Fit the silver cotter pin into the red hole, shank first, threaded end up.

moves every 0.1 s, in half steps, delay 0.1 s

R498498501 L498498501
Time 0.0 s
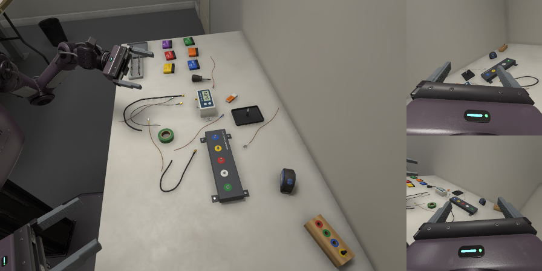C552 R449606282576507565563470429110e358539225 L454615405595507470470540413110e328655429

B503503505
B512509518
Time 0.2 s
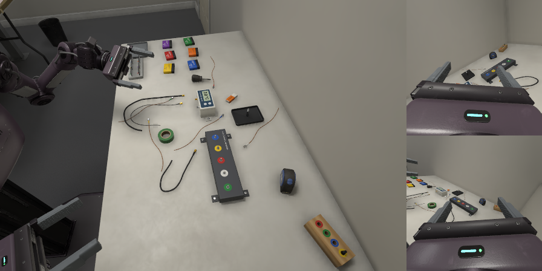C552 R449606282576507565563470429110e358539225 L454615405595507470470540413110e328655429

B523518535
L505506509 B533526550
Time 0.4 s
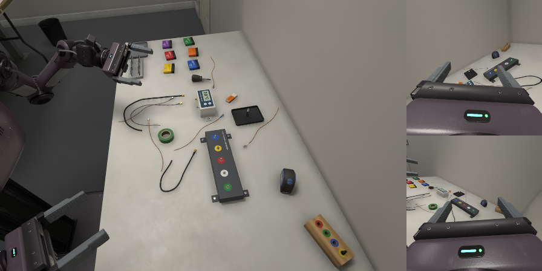C552 R451606285575506566565470430110e363539227 L454614408596507473472541413110e328655431

B540532560
B543535565
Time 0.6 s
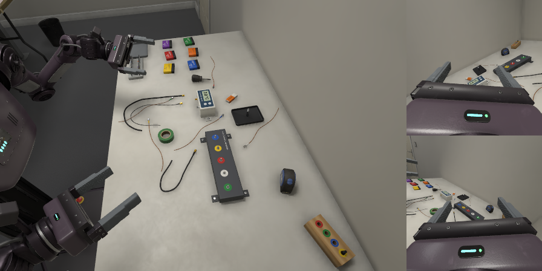C552 R464606306568507573571470437110e377539236 L454615428598507482481540411110e326655436

B542534564
R492498496 B537530558
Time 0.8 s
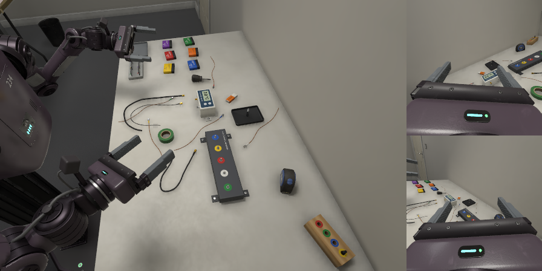C552 R476606329560507580578470445110e395539249 L454616450599508492490540409110e325655443

B530525547
B521517532
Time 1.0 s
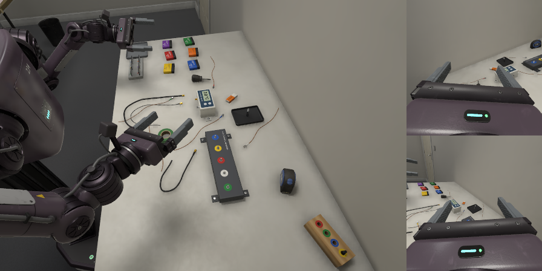C552 R482606348553507585582470451110e410539263 L450615467600507501498540408110e322655449

B509507515
hold
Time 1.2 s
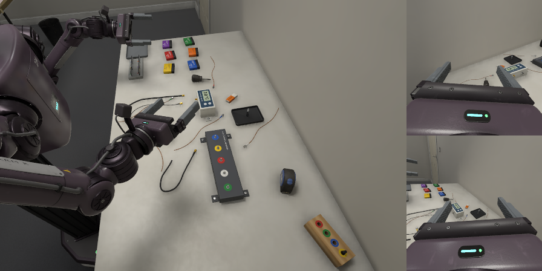C552 R485606358549507587584469455110e418538272 L448616476600507505501540408110e320655453

hold
hold
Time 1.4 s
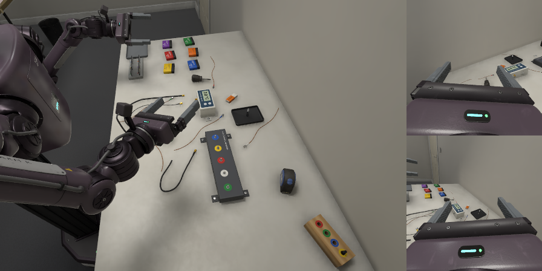C552 R484606358549507587584470455110e419538273 L447615475600507505502540408110e320655453

hold
hold
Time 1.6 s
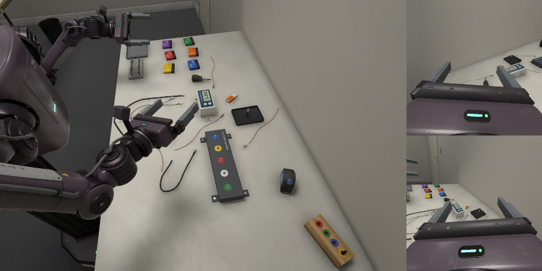C552 R484606356549507587584470455110e419539272 L447614473600507505502540409110e320655453

hold
hold
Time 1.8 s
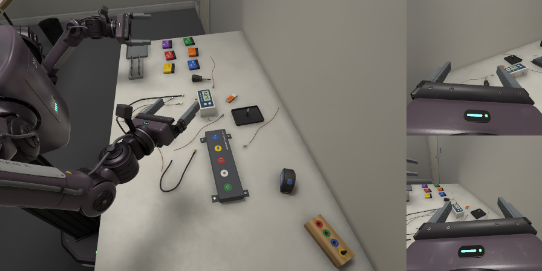C552 R485606357549507587584470455110e419539272 L448615474600507505501540408110e320655453

hold
hold
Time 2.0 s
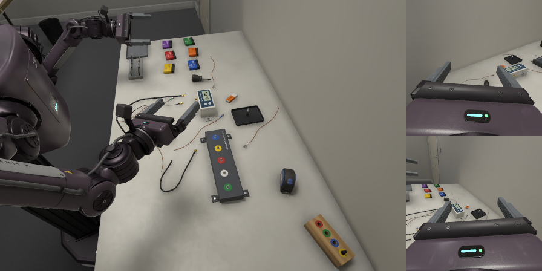C552 R484606357549507587584470455110e419539272 L448615474600507505502540408110e320655453

hold
R500500500
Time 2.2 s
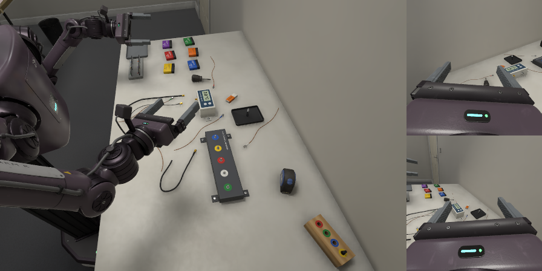C552 R484606357549507587584470455110e419539272 L447615474600507505502540408110e320655453

R505500496500502500500
R511500490500504500500e500510487
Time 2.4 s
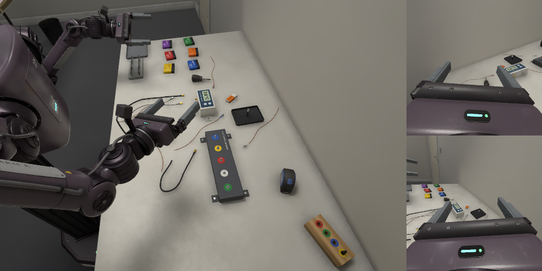C552 R485606357549507587584470455110e419539272 L448615474600507505502540408110e320655453

R520502485502506499500e499518477
R530504482502508499500e502526474
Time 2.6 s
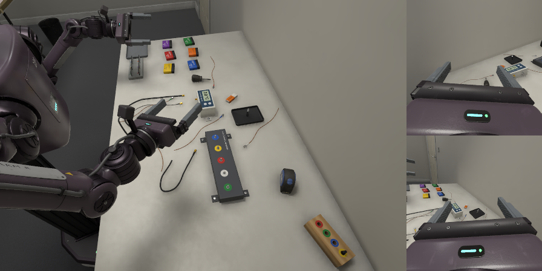C552 R486606356551507586583470454110e419539271 L448615474600507505502540408110e320655453

R539504476502512499500e502530470
R545506472502514499500e502536463
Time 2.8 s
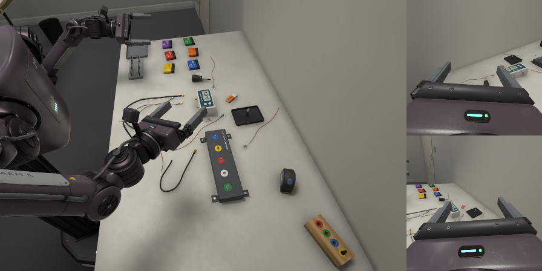C552 R491607353554506584581470450110e419542268 L448615474600507505501540408110e320655453

R551510470502516499500e504544461
R556514466503518501500e504552461
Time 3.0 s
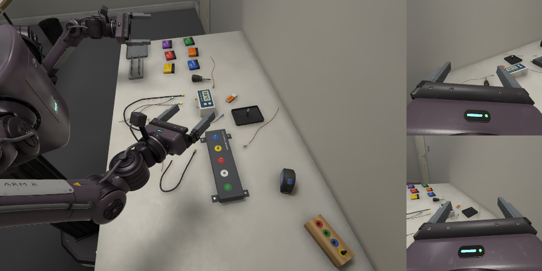C552 R495608351557505582579470446110e419546264 L448615474600507505501540408110e320655453

R562518464503518503500e505560458
R566522465504520505500e510568461
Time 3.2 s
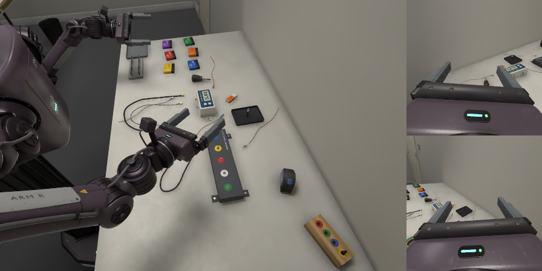C552 R503610347564505577574471440110e419552260 L448615474600507505501540408110e320655453

R569528466504520505500e513574462
R570534470504520507500e516580467
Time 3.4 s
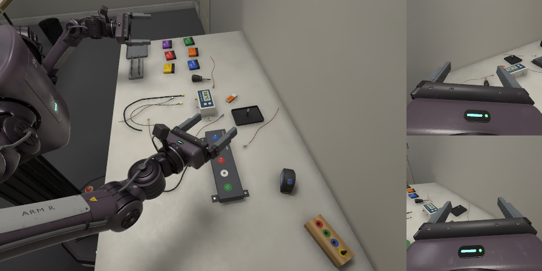C552 R509612344568505573571473435110e420559255 L448615474600507505501540408110e320655453

R569540474505520509500e520586472
R570544481504520511500e525590481
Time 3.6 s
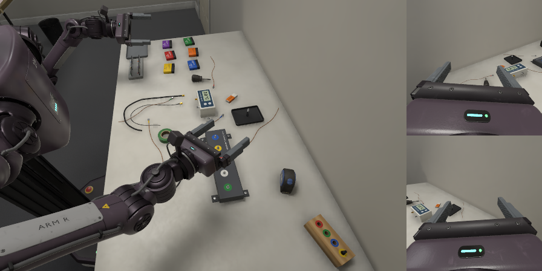C552 R519617340574505567566477428110e422568251 L448615474600507505501540408110e320655453

R568550490503520514500e528596489
R564556502503518516500
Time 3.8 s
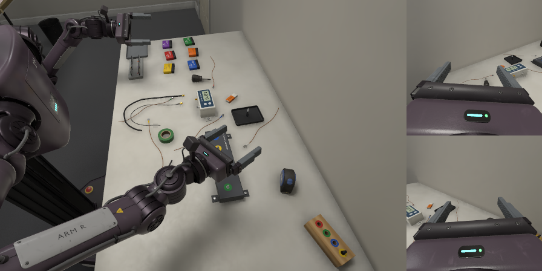C552 R527622338579508561561481423110e425578249 L448615474600507505501540408110e320655453

R559560514503514516500
R555562526502512518500
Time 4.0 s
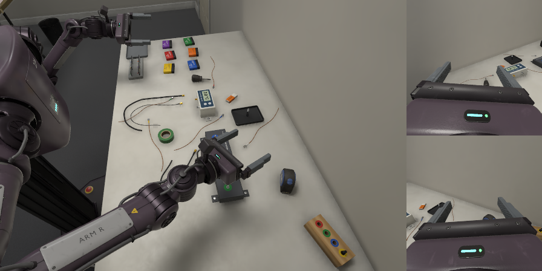C552 R534629339582512556558486419110e428588249 L448615474600507505501540408110e320655454

R549562540501510521500e546590531
R544560555501506521500e550584542
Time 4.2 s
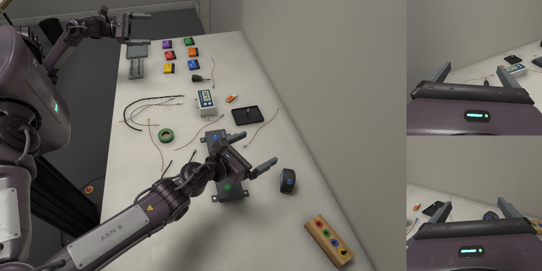C552 R541636342583518553555491417110e433599250 L448615474600507505501540408110e320655454

R534556569498502520500e551576550
R524556578496500520500e551568559
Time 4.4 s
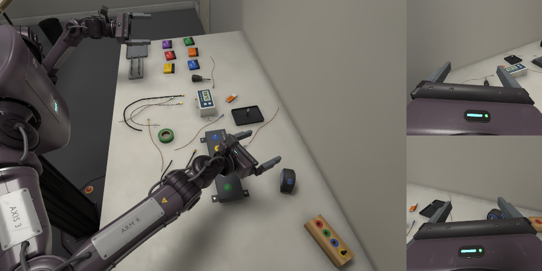C552 R546643349582524552554495416110e438608255 L448615474600507505502540408110e320655453

R516546585496498520500
R508540592496496518500
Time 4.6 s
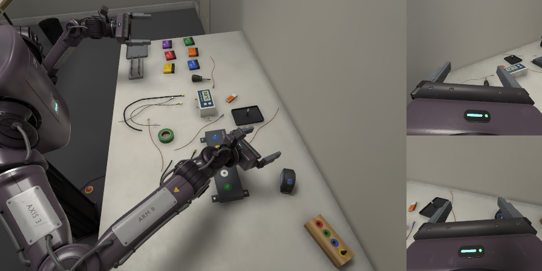C552 R549649358580531552555499416110e444615261 L448615474600507505502540408110e320655453

R501534597493494517500
R493528597492492515500
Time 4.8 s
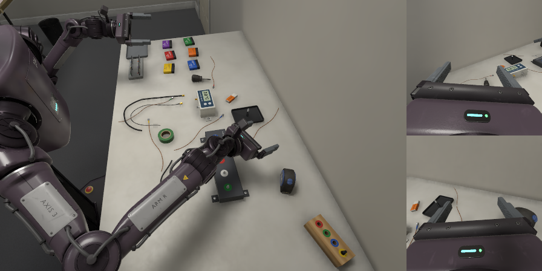C552 R549653365577536552556501417110e449621268 L448615474600507505502540408110e320655453

R488520595492492513500
R482514591492490513500
